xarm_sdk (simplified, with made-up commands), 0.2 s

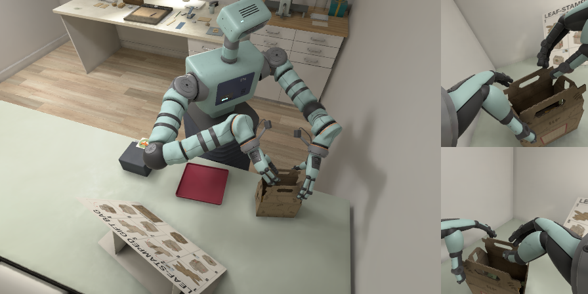R 557 -129 220, 47 53 -70, 80 -59 9, 20, tips 13 23 104, 18 55 105, 4 55 105. L 597 -66 180, -16 -40 -91, -87 49 -7, 81, tips 8 19 99, 18 -94 101, 3 -95 103. Base. Camera 834 -521 872, -55 35 -76, 51 86 2
right.set_servo_cartesian([556.9, -128.6, 219.7, 172.5, -45.0, 58.8])
right.set_gripper_position(211)
right.move_thumb(12.8, 22.8, 104.4)
right.move_index(17.8, 55.5, 105.0)
right.move_middle(3.5, 55.2, 105.0)
left.set_servo_cartesian([596.7, -66.2, 179.8, -175.7, -24.8, -121.5])
left.set_gripper_position(850)
left.move_thumb(8.2, 18.6, 98.8)
left.move_index(18.2, -94.5, 101.0)
left.move_middle(3.2, -95.0, 102.5)
base.move(0.0, 0.0, 0.0)

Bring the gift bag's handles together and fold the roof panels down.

right.set_servo_cartesian([556.4, -128.7, 219.8, 172.6, -45.0, 58.8])
right.set_gripper_position(214)
right.move_thumb(13.1, 22.5, 104.7)
right.move_index(17.7, 56.4, 105.3)
left.set_servo_cartesian([597.0, -66.1, 180.2, -175.7, -24.8, -121.5])
left.move_thumb(8.2, 10.6, 101.8)
left.move_index(19.2, -84.5, 104.0)
left.move_middle(3.2, -85.0, 104.5)
